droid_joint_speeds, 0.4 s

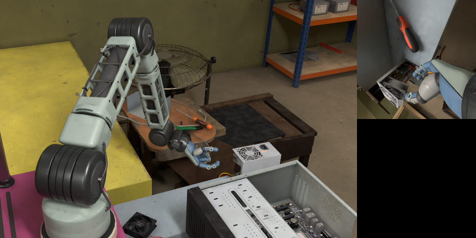R joints -53 61 -9 109 -90 54 -21, 804 204 544, 87 -47 15, 7 -19 -98, 41, tips 13 13 104, 20 66 105, 5 66 105, -8 34 56, -18 33 50. Camera 160 -904 1453, 35 79 -51, 92 -40 2

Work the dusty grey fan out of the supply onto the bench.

[0.01, 0.03, -0.03, -0.01, -0.06, -0.01, -0.09, 0.50, 0.000, 0.000, 0.000, 0.000, 0.000, 0.000, 0.000, 0.000, 0.000, 0.000, 0.000, 0.000, 0.000, 0.000, 0.000]
